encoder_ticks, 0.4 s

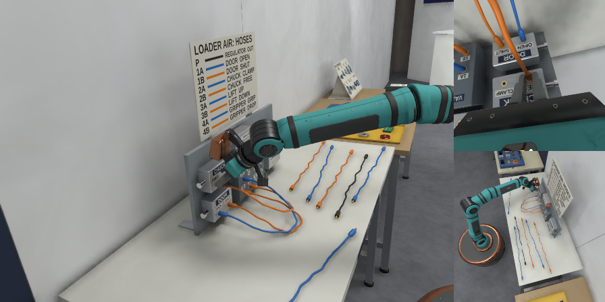R joints -38 10 91 -28 41 40, 761 469 174, 68 16 -71, -22 97 0, 13. Camera 63 1135 650, 66 -66 -36, -73 -68 -8
1611,2164,3082,1733,2510,2508,13

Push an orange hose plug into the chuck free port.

1611,2163,3083,1733,2509,2507,27
